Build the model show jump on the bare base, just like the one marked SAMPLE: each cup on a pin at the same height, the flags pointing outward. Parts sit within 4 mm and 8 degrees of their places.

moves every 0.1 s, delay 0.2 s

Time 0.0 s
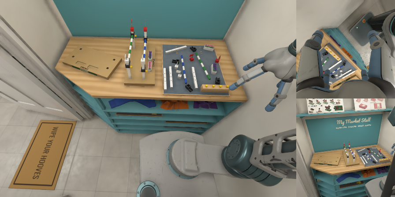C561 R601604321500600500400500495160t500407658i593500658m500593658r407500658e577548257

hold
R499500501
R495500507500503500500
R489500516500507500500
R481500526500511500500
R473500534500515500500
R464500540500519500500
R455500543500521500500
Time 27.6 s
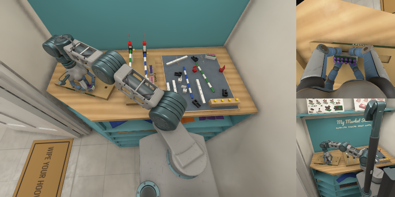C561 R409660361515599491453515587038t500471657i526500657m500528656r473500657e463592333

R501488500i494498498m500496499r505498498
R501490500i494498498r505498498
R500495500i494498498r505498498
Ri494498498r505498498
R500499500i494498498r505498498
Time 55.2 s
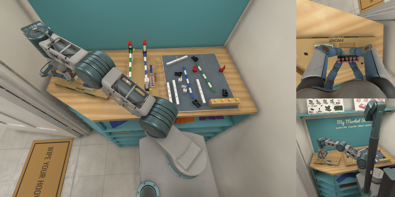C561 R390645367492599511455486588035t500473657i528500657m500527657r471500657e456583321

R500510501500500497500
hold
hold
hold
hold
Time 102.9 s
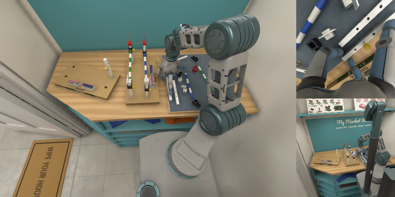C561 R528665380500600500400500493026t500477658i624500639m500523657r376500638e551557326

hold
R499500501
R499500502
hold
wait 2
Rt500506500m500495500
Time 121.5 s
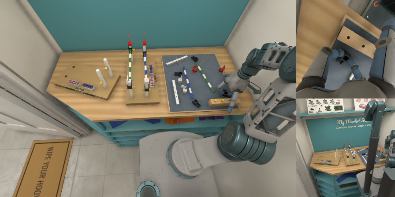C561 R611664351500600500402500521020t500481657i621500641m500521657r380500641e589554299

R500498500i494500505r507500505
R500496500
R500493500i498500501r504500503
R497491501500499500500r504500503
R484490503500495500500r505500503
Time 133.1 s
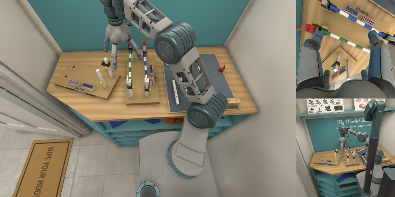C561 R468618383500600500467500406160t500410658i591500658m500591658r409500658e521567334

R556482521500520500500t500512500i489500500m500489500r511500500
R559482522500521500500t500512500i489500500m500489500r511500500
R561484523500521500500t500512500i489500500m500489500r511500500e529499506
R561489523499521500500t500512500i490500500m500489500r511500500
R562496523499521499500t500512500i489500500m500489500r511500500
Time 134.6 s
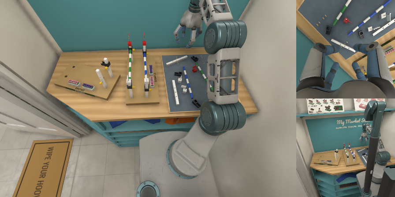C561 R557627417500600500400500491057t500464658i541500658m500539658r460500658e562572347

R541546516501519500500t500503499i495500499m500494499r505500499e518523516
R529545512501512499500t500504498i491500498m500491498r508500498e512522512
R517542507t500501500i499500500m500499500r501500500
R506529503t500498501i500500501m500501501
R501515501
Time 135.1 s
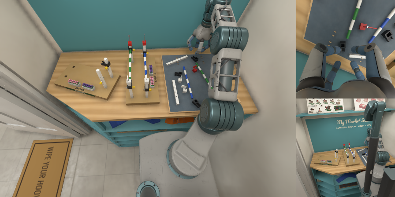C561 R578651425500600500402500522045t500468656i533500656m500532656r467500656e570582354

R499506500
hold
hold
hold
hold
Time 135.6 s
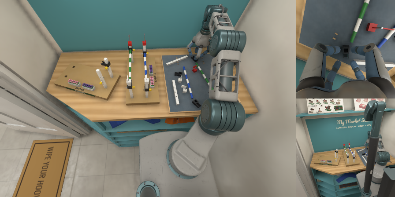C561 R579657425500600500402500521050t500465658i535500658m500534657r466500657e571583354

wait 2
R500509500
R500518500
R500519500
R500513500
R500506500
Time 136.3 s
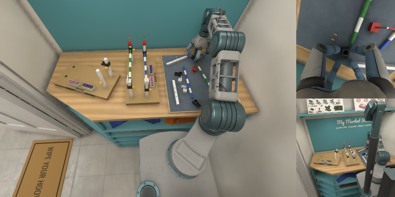C561 R579663425500600500402500521050t500465658i535500658m500534657r466500657e571585354

R500502500
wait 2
Rt500505500i495500500m500495500r504500500
hold
Rt500505500i495500500
Rt500505500i495500500m500495500r504500500
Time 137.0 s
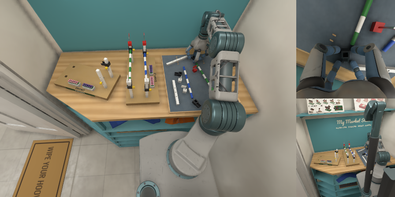C561 R579665425500600500402500521046t500467658i533500658m500532657r467500657e571585355

Rt500505500i495500500m500495500r504500500
Rt500501500i499500500
Rm500495500r504500500
Rt500499499m500495500r504500500
Rt500502499i498500499m500499500r499500500
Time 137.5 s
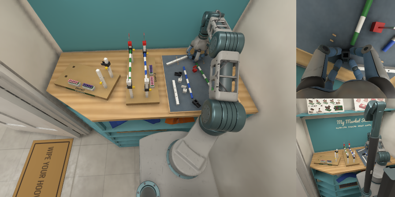C561 R579664425501600501402500521035t500472658i528500658m500527657r472500657e571585355

Rt500505499i493500498m500496498r503500499
Rt500506498i491500497m500495497r505500498
Ri492500497m500494497
Rr505500498
R500498500
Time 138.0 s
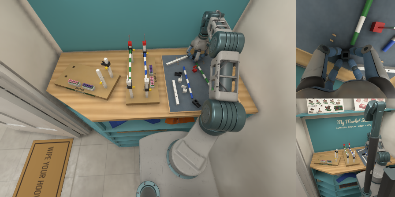C561 R579665425500600501402500521033t500473657i527500658m500525657r474500657e571585355

R500496500i494500498
R500493500
R499490499
R492485497
R483479493500499500500
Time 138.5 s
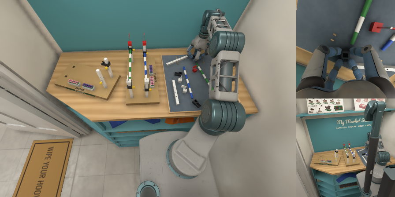C561 R579662425500600501402500521033t500473657i527500658m500524657r474500657e571584354

R469474487499496500500
R457471482499494500500
R448471479500493500500
R446471477500492501500e482478478
R446471477499492501500e481481481
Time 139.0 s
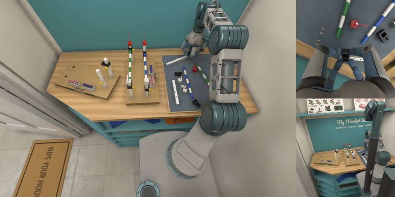C561 R564650419501600500401501515033t500473657i527500658m500524657r474500657e565575349

R447472477499492500500e480485483
R444472477499492500500e479486484
R445472477499492500500
R445474478499492501500
R444477477500492501500
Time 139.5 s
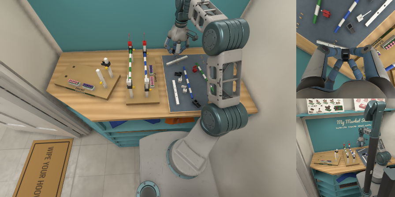C561 R535634407500600501400500500033t500473657i527500658m500524657r474500657e555565338

R443479476500493500500
R443481476499493500500
R441484477499492500500
R441488476500492500500
R441490475500492500500
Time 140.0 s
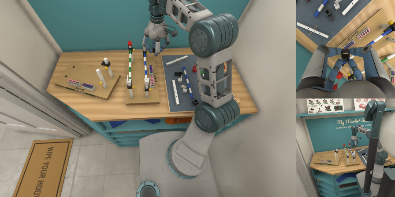C561 R505623394500600500401500486033t500473657i527500658m500524657r474500657e542560332

R440492475500492500500
R440496475500492500500e469511502
R440498475500492500500e468520507
R441499475500492500500e465520505
R441501476500492500500e459514501
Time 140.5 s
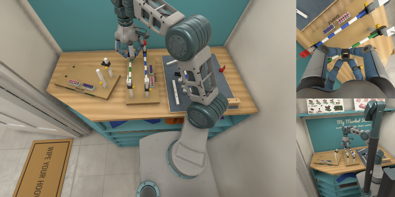C561 R469618379500600500405500470033t500473657i527500658m500524657r474500657e522563331

R439502475500492500500e456509497
R440501475500493500500e455510496
R448501478500494501500e458512496
R457501482500494501500
R471500488t500504499i494499498r505499498
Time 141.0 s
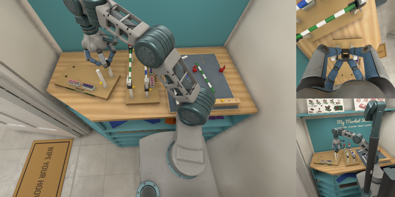C561 R438619366501600500409500458033t500473657i527500658m500524657r474500657e499570330

R484500493500498500500
hold
R499499500
hold
R500500500
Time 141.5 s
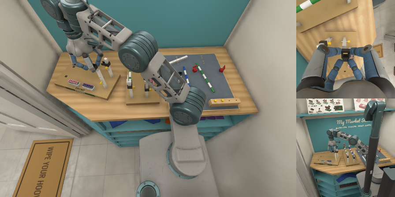C561 R429619362500600500411500454033t500472657i527500658m500524657r474500657e491572330

hold
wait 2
R502501500
R504502500
R505502500500499500500
R504503500
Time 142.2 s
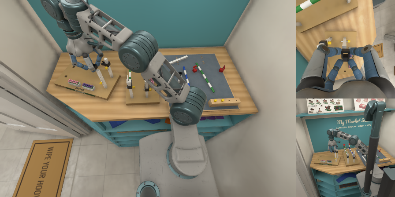C561 R430619362500600500411500454033t500472657i527500658m500524657r474500657e492572330

R504504500
R504504500
R503504500
R501504501
R500504500
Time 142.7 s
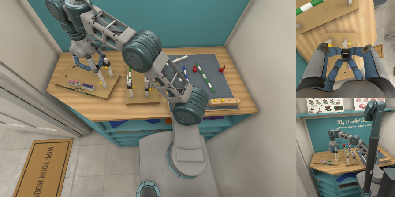C561 R432621362500600500412500453033t500472657i527500658m500524657r474500657e494571329

R500504499
R500504500
R500503500
hold
Ri494499498r505499498
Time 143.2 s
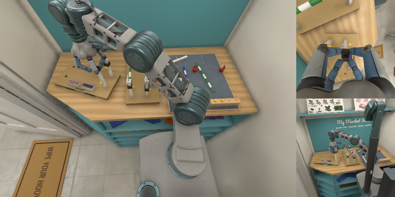C561 R432623363500600500412500453033t500472657i527500658m500524657r474500657e494572329

Ri494499498r505499498
Ri494499498r505499498
R500501501i494499498r505499498
R500508500i494499498r505499498e503497499
R501516500i494499498r505499498e503492496
R501522500i494499498r505499498e504492496
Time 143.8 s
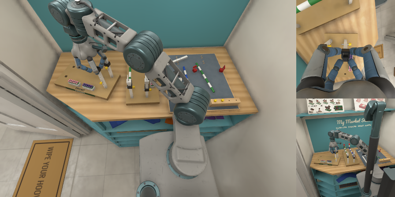C561 R432625363500600500412500453033t500472657i527500658m500524657r474500657e495572329

R500526500i494499498r505499498e503497499
R500527500i494499498r505499498e503502500
R500525500i494499498r505499498
R500519500i494498498r505499498
R500511500i494498498r505499498
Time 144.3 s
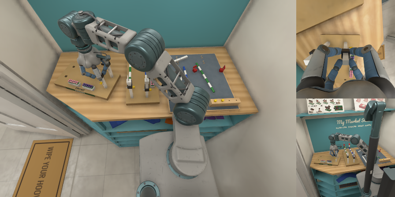C561 R432638363500600500412500453033t500472657i527500658m500524657r474500657e495570329

R501504500i494498498r505499498
Ri494498498r505499498
R500500500i494498498r505499498
Ri494498498r505499498
Rt500503499i495499498m500497498r504499498
Rt500501500i498500500m500499500r501500500
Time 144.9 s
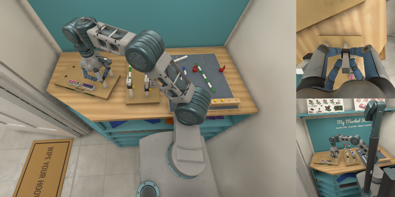C561 R432641363500600500412500453033t500472657i527500658m500524657r474500657e496571329

R500499500t500499500i501500500m500501500r499500500
R500498500t500497500i503500500m500503500r497500500
R500497500501500501500t500495500i505500500m500505500r495500500
R500490499502500503500t500485499i515500499m500517500r484500500
R501480499503500505500t500488499i513500499r486500500
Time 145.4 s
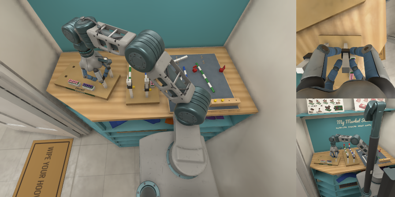C561 R432641363500600500412500453039t500469658i530500658m500527657r472500657e496571329

R505464500504500508500t500492500i508500500m500511500r490500501
R510452502504501509500t500499500
R527451505504506508500r499500500
R542460507502512506500
R556475510500517503500
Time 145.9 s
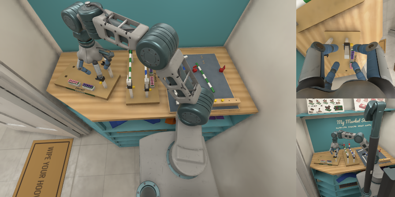C561 R437622364487599508411492456064t500458657i542500658m500542657r458500658e509562324

R562488512497521500500
R564495512496522499500
R564497512497522499500
R565497512497523499500e539495490
R564497513497523499500
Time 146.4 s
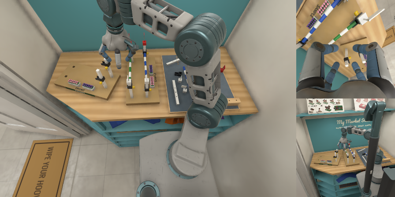C561 R466614369487599510401488488064t500458657i542500658m500542657r458500657e529555320

R565498513497522499500
R564499512498522499500
R564501512498522499500
R564503513498522499500
R564506513497523498500
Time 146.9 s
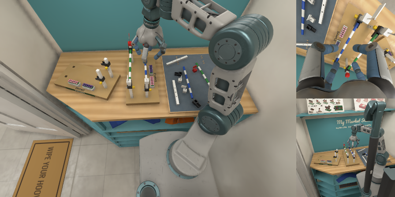C561 R501613376492599510405489530064t500458657i542500658m500542657r458500657e549551313

R564508513497523498500
R563511512496522498500
R563513513496522499500
R562516513496522499500
R561518512496522499500e517508511
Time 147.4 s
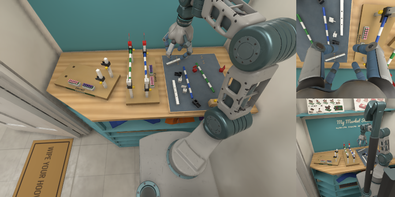C561 R539618383498600505428495570064t500458657i542500658m500542657r458500657e562551311

R561521512496523499500e518510513
R561523512498523499500e518510513
R560523512499522499500
R560522511500522499500
R561523511500522499500
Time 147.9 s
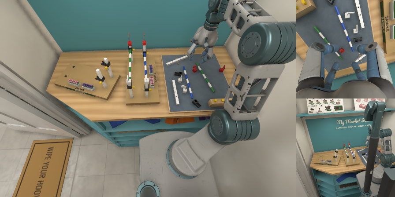C561 R572629389500600500463500593064t500458657i542500658m500542657r458500657e572556318

R560523512501522499500
R560523512501523499500
R559523511501522500500
R553521511500520500500
R544517510500517499500e520521515
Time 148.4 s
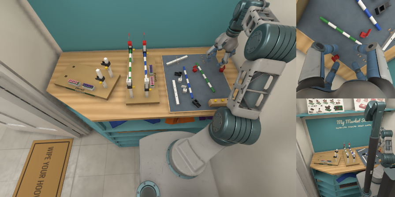C561 R604642395500600500504500600064t500458657i542500658m500542657r458500657e585564327

R529511507501511499500
R517506503501506499500
R506502502
hold
hold
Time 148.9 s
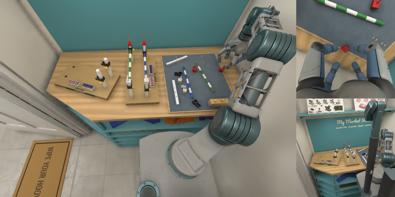C561 R619648398500600500523500597064t500458657i542500658m500542657r458500657e592571332

hold
hold
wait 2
R500510500
R500521500
R500532500
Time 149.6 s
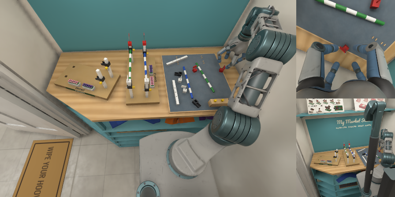C561 R619648398500600500523500597064t500458657i542500658m500542657r458500657e592571333

R500536500500501500500
R500529499
R500516500
R500506500
hold
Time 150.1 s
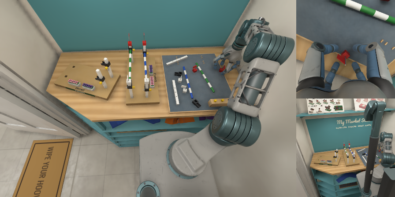C561 R619664398500600499523501597064t500458657i542500658m500542657r458500657e593575335

R500500500
hold
Rt500504500i494500499m500495500r504500500
hold
Rt500504500i494500500m500495500r504500500
Rt500504500i495500500m500495500r504500500
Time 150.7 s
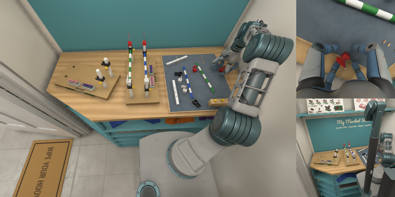C561 R619664398500600500523500597058t500461657i538500657m500539657r461500657e593575335

Rt500504500i496500500m500495500r504500500
Rt500504500i495500500m500495500r504500500
Rt500504500i495500500m500495500r504500500
Rt500504500m500495500r504500500
Rt500504500i495500500m500495500r504500500
